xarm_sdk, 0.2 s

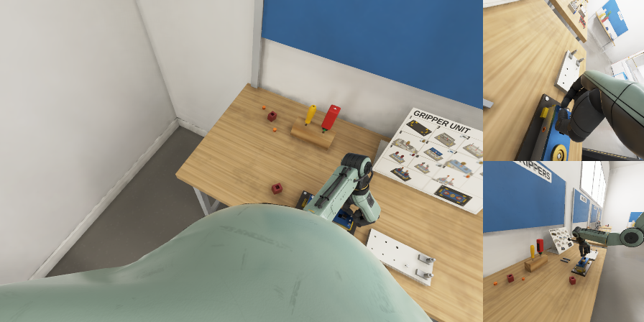R 458 -328 63, -16 15 -98, -45 -89 -7, 1, tips 22 40 129, 25 65 132, 8 54 76, -13 52 67. Base. Camera 95 16 942, 49 12 -86, 24 -97 0
arm.set_servo_cartesian([458.5, -327.9, 62.8, -176.0, 12.0, -26.0])
arm.set_gripper_position(4)
arm.move_thumb(21.8, 39.8, 129.4)
arm.move_index(24.8, 65.1, 131.7)
arm.move_middle(8.1, 53.9, 76.0)
arm.move_ring(-13.4, 52.1, 67.5)
base.move(0.0, 0.0, 0.0)

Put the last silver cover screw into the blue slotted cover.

arm.set_gripper_position(57)
arm.move_thumb(21.8, 34.8, 128.5)
arm.move_index(23.8, 74.1, 130.7)
arm.move_middle(8.1, 51.9, 84.0)
arm.move_ring(-13.4, 51.1, 73.5)
base.move(-0.1, 0.0, 0.0)
